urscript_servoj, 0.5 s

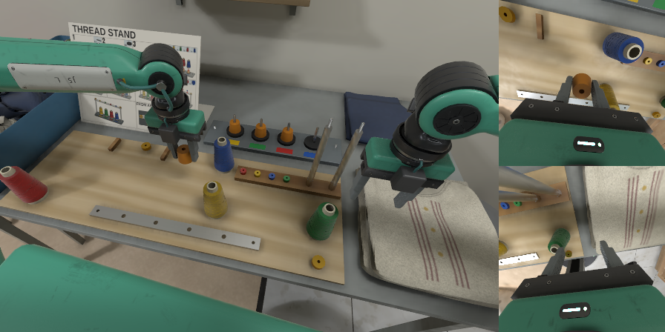R joints 114 44 -105 129 105 -80 80, 423 -136 166, -1 0 -100, 3 -100 0, 70. L joints 112 59 -112 125 -83 82 -114, 462 279 121, -1 0 -100, 4 -100 0, 37. Torso joints 549. Base. Head 15 50. Camera 129 38 537, 62 15 -77, 25 -97 1
servoj([1.9899, 0.7617, -1.8398, 2.2509, 1.8298, -1.3925, 1.3941]) # right
rq_move(92) # right
servoj([1.9531, 1.0257, -1.9498, 2.1847, -1.4410, 1.4377, -1.9847]) # left
rq_move(169) # left
set_torso([0.549])
set_base([0.000, 0.000, 0.0000])
set_head([0.2575, 0.8679])

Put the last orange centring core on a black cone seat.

servoj([1.9904, 0.7613, -1.8392, 2.2514, 1.8304, -1.3922, 1.3951]) # right
servoj([1.9233, 0.7030, -1.8798, 1.9246, -1.3477, 1.4240, -1.9343]) # left
rq_move(192) # left
set_base([0.000, 0.000, -0.0001])
set_head([0.2550, 0.8661])
